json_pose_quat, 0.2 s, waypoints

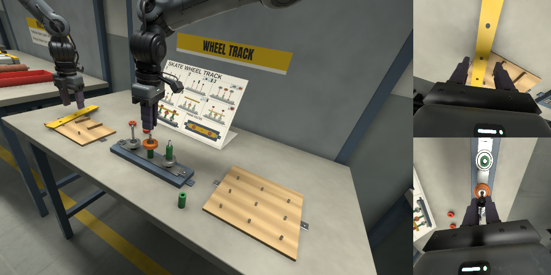R 296 -29 990, 0 0 -100, -98 -19 0, 19. L 365 429 906, 0 0 -100, 24 -97 0, 56. Base. Camera -109 -365 1255, 82 30 -49, 41 -90 14
{"right": {"position": [0.296, -0.029, 0.990], "rotation": [0.002, -0.772, 0.636, 0.000], "gripper": 0.019}, "left": {"position": [0.365, 0.429, 0.906], "rotation": [0.002, -0.993, -0.121, 0.000], "gripper": 0.056}, "base": [0.000, 0.000, 0.000]}

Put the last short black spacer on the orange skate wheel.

{"right": {"position": [0.296, -0.028, 0.978], "gripper": 0.000}}
